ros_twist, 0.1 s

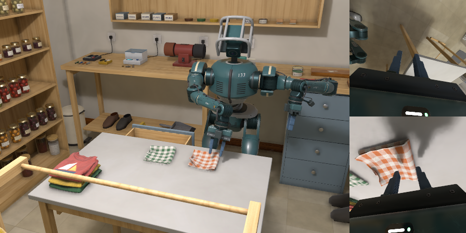R 639 23 852, 32 -11 -94, 3 99 -11, 40. L 410 350 923, 26 -8 -96, 95 19 24, 29. Base. Camera 1990 285 1661, -86 -30 -41, -32 95 -2

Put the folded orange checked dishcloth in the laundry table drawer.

right_twist: {linear: {x: 0.013, y: 0.007, z: -0.055}, angular: {x: 0.01, y: 0.19, z: -0.01}}
right_gripper: {position: 0.040}
left_twist: {linear: {x: 0.000, y: 0.000, z: 0.000}, angular: {x: 0.00, y: 0.00, z: 0.00}}
left_gripper: {position: 0.029}
cmd_vel: {linear: {x: 0.000, y: 0.000}, angular: {z: 0.00}}
